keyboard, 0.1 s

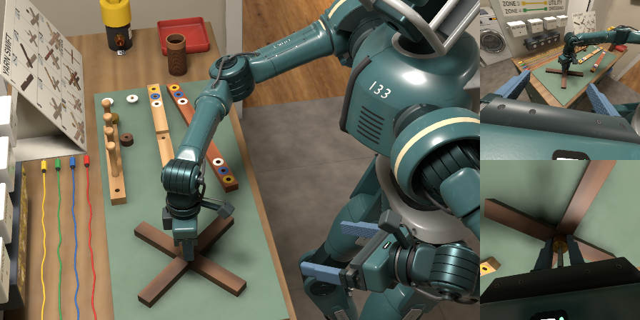R -111 1170 972, 2 100 0, 5 0 -100, 27. L 139 891 740, -76 39 52, 60 12 79, 110. Base. Camera 1221, 0 69 73, 100 0 0

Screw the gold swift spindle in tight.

R> e11 x27
